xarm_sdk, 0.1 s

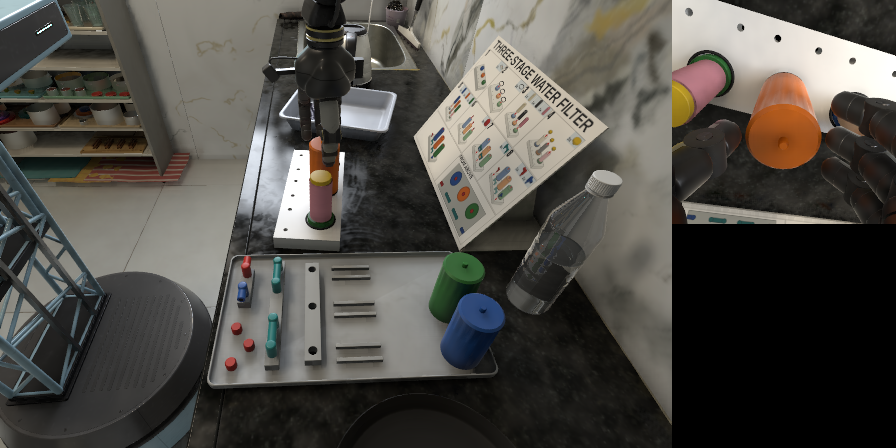R 671 -2 146, 1 0 -100, -7 100 0, 68, tips 0 -47 176, 30 45 178, 0 44 178, -30 44 178. Base. Camera 618 -618 516, 9 72 -69, 99 -10 3
arm.set_servo_cartesian([671.0, -2.3, 146.2, -179.9, 0.6, -175.7])
arm.set_gripper_position(378)
arm.move_thumb(0.0, -46.7, 176.0)
arm.move_index(30.3, 44.6, 177.8)
arm.move_middle(0.0, 44.4, 178.2)
arm.move_ring(-30.3, 44.3, 177.8)
base.move(0.0, 0.0, 0.0)

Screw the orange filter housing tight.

arm.set_servo_cartesian([671.1, -2.2, 146.1, -179.9, 0.6, -146.7])
arm.set_gripper_position(376)
arm.move_thumb(0.0, -46.2, 176.0)
arm.move_index(30.3, 45.1, 177.9)
arm.move_middle(0.0, 44.0, 178.1)
arm.move_ring(-30.3, 44.7, 177.9)
